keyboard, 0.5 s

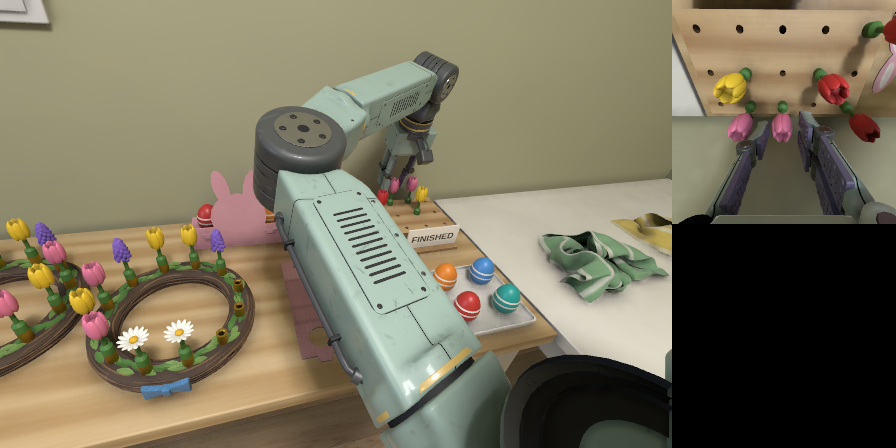R 161 363 699, -7 97 25, -96 0 -28, 35. Camera 455, 4 58 81, 100 -8 0

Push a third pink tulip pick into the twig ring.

> f12 x14
